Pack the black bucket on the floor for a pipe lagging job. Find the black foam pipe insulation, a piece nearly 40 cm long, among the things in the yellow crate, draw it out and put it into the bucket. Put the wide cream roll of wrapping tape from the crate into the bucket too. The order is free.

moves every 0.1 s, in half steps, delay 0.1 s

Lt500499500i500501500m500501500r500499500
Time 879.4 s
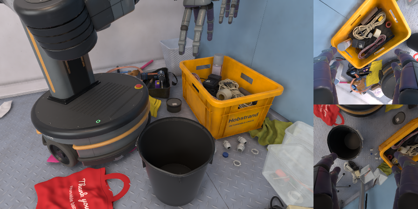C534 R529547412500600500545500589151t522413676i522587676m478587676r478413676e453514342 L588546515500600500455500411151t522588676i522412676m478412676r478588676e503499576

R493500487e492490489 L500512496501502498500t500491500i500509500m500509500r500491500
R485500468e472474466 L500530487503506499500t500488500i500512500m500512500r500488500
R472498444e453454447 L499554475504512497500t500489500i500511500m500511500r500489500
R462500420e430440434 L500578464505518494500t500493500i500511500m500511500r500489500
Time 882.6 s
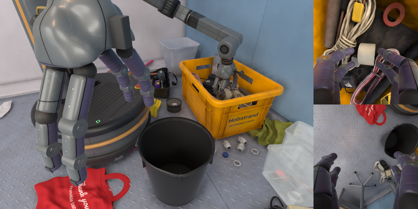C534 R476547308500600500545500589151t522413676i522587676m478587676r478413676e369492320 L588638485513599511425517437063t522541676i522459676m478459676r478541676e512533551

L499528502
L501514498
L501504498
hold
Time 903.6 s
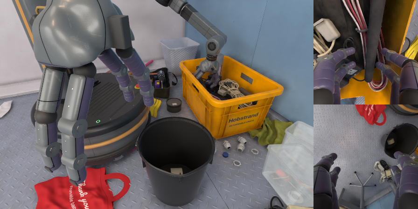C534 R476547308500600500545500589151t522413676i522587676m478587676r478413676e369492320 L566643515490598514401491490066t522549676i522463676m478463676r478537676e507519567

L491500495500502509500t500488500i500512500m500512500r500488500
L492498498500502504500t500488500i500512500m500512500r500488500
L491498500t500488500i500505500m500510500r500490500
Lt500488500i500506500m500505500r500495500
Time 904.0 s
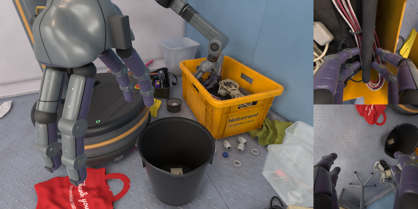C534 R476547308500600500545500589151t522413676i522587676m478587676r478413676e369492320 L563643515484598514402484492036t522533676i522477676m478477676r478523676e508521565

Lt500488500i500504500m500501500r500499500
L500498500t500499499i500505498m500505498r500495498
Lt500495497i500514494m500516494r500484494
Lt500488494i500524489m500526489r500473489
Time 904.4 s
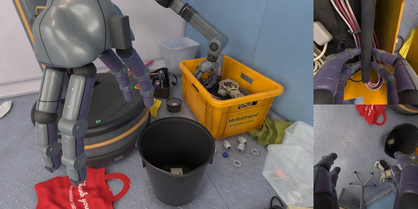C534 R476547308500600500545500589151t522413676i522587676m478587676r478413676e369492320 L563642515484598514402485492023t522523676i522481676m478480676r478521676e508520566

L502492501t500482492i500531485m500533484r500465483
L504474504m500531485r500464482
L509450509i500527487
L514420512497500496500
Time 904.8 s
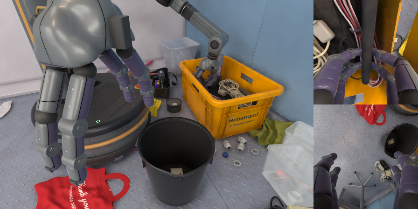C534 R476547308500600500545500589151t522413676i522587676m478587676r478413676e369492320 L564638516484598514401485492016t522520674i522485674m478484674r478520675e508519567

L513398513496500491500t500484493
L511386510494502486500
L507384499494506481500
L505388478494510481500
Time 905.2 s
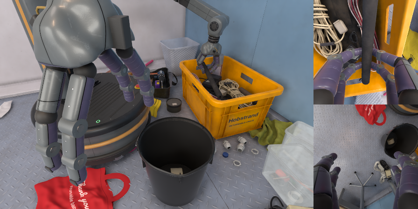C534 R476547308500600500545500589151t522413676i522587676m478587676r478413676e369492320 L567615518493599511400494494016t522520674i522485674m478484674r478520675e503507575

L502408447497518483500
L499442412502526487500
L494470387505532494500
L494480378509534496500
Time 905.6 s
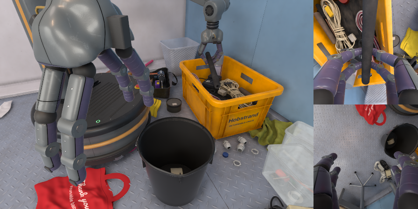C534 R476547308500600500545500589151t522413676i522587676m478587676r478413676e369492320 L567598503507599509401506510016t522520674i522485674m478484674r478519675e500501579

L494480378510534494500e558544438
L493480380508534493500e557538432
L493482380508534493500e555536427
L491484379507534495500
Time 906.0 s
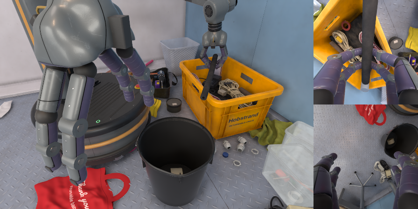C534 R476547308500600500545500589151t522413676i522587676m478587676r478413676e369492320 L565593476515598513407509537016t522520674i522485674m478484674r478519675e512511565

L493482380507534495500
L493480380506534492500
L493482380506534492500
L493482380508534493500
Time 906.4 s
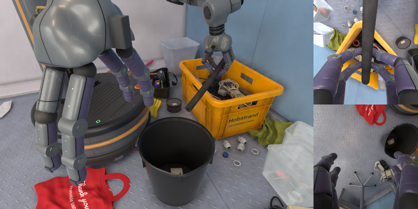C534 R476547308500600500545500589151t522413676i522587676m478587676r478413676e369492320 L564589449523596514421510560016t522520674i522485674m478484674r478519675e523517546

L493480380508536493500
L493480380506536492500
L493482385505534494500
L492484391505530494500
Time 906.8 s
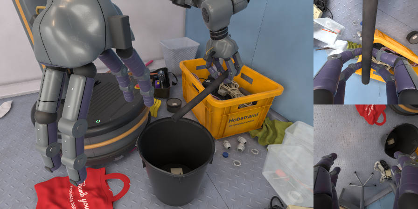C534 R476547308500600500545500589151t522413676i522587676m478587676r478413676e369492320 L562585422532594513441509580016t522520674i522485674m478484674r478519675e530519522

L493486407504526493500
L496488433502520496500
L497494461501512498500
L499496484
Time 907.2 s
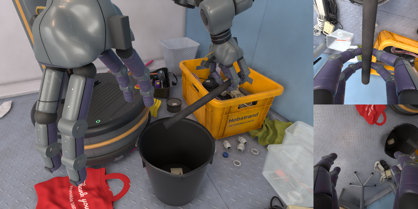C534 R476547308500600500545500589151t522413676i522587676m478587676r478413676e369492320 L561582404536593510456508589016t522520674i522485674m478484674r478519675e532517504

L499498497498502499500
hold
hold
L487514491504500493500
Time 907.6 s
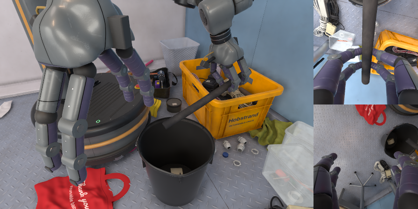C534 R476547308500600500545500589151t522413676i522587676m478587676r478413676e369492320 L561582403537592509457508590016t522520674i522485674m478484674r478519675e532517503

L468528479507500486500e501486462
L446546466512500477500e500470433
L432558457516502468500e491464397
L422566454518502464500e474486379
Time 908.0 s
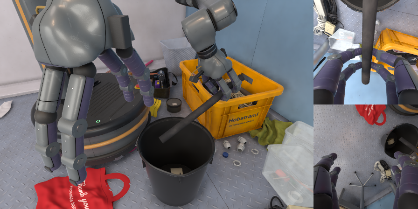C534 R476546308500600500545500589151t522413676i522587676m478587676r478413676e369492320 L553590397550585515459508591016t522520674i522485674m478484674r478519675e531514494

L422566454516500463500e453516376
L424568455517502466500i500526488r500465482e437536381
L429566455516502468500e423548390
L444558465510502476500e430538413
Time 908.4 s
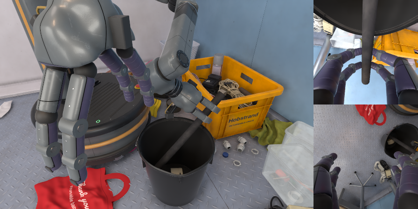C534 R476547308500600500545500589151t522413676i522587676m478587676r478413676e369492320 L537604388571566525462506592016t522520674i522485674m478484674r478519675e521516467

L463552479507502486500e446518439
L482550491e463506459
L491548495501500498500e471508472
L496548498e475514483
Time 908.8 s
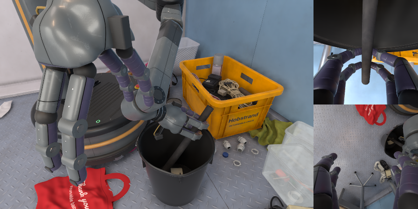C534 R476547308500600500545500589151t522413676i522587676m478587676r478413676e369492320 L530615384578557528463506593016t522520674i522485674m478484674r478519675e508521452

L496548500498502504500e481522493
L498544499
L500538500
L498524499
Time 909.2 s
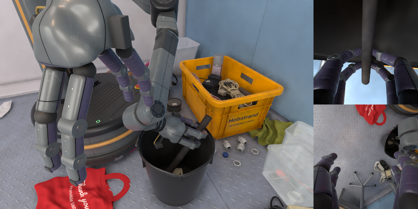C534 R476547308500600500545500589151t522413676i522587676m478587676r478413676e369492320 L530626384578557527463506593016t522520674i522485674m478484674r478519675e503526449

L498508499
hold
hold
Lt500490496i500516494m500519492r500478491
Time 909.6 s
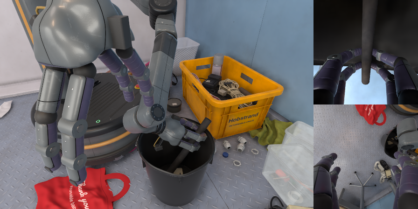C534 R476547308500600500545500589151t522413676i522587676m478587676r478413676e369492320 L529628383577557527463506593016t522520674i522485674m478484674r478519675e501527449

Lt500498499i500503499m500504499r500496499
Lt500501500i500499500m500499500r500501500
Lt500502500i500498500m500498500r500502500
Lt500503500i500497500m500497500r500503500
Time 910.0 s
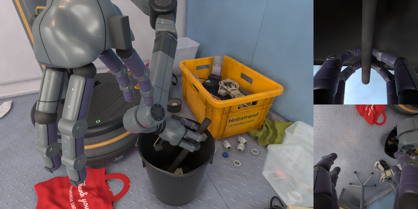C534 R476547308500600500545500589151t522413676i522587676m478587676r478413676e369492320 L530628383577557527463506593020t522522674i522483674m478482675r478522676e501527449

Lt500507500i500491500m500492500r500507500
Lt500514501i500482501m500483501r500514500
Lt500510502
hold
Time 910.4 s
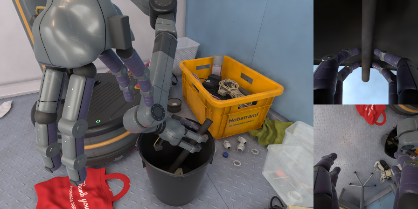C534 R476547308500600500545500589151t522413676i522587676m478587676r478413676e369492320 L530628383577557527463506593043t522533675i522471675m478471676r478532676e501527449

Lt500501501m500495500
L496494500t500501500
L488476496i500499501
L481450493498498504500
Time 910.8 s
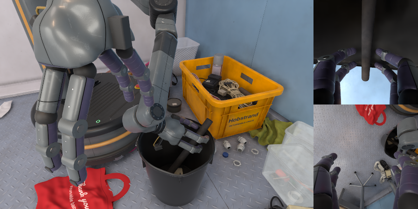C534 R476547308500600500545500589151t522413676i522587676m478587676r478413676e369492320 L529627383577557527463506593052t522536676i522465675m478464676r478537676e501527449

L479420492497498510500i500499500
L487398495494500517500
L498384499491500527500e572432552
L506378501490498533500e569442564
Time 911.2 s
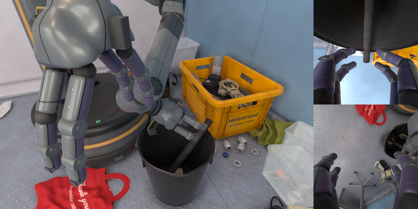C534 R476547308500600500545500589151t522413676i522587676m478587676r478413676e369492320 L525611382573564525463506593054t522537676i522464676m478463676r478537676e510517452

L508384502489498530500
L505400503491498527500
L505428503495498520500
L504456500496498512500
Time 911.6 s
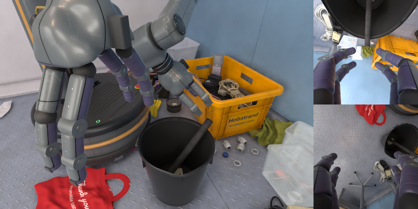C534 R476547308500600500545500589151t522413676i522587676m478587676r478413676e369492320 L525585382555582518461505592054t522537676i522463676m478463676r478537676e523504465

L502482501499500506500
L502496501
hold
hold
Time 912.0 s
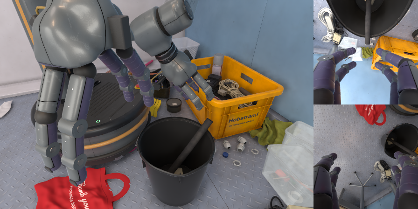C534 R476547308500600500545500589151t522413676i522587676m478587676r478413676e369492320 L526581382551584518461504592054t522537676i522463676m478463676r478537676e525502468

hold
hold
hold
hold
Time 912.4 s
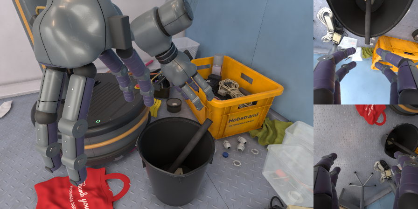C534 R476547308500600500545500589151t522413676i522587676m478587676r478413676e369492320 L526581382551584518461504592054t522537676i522463676m478463676r478537676e525502468

hold
hold
hold
hold
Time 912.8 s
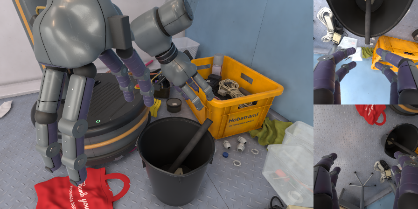C534 R476547308500600500545500589151t522413676i522587676m478587676r478413676e369492320 L526581382551584518461504592054t522537676i522463676m478463676r478537676e525502468

done
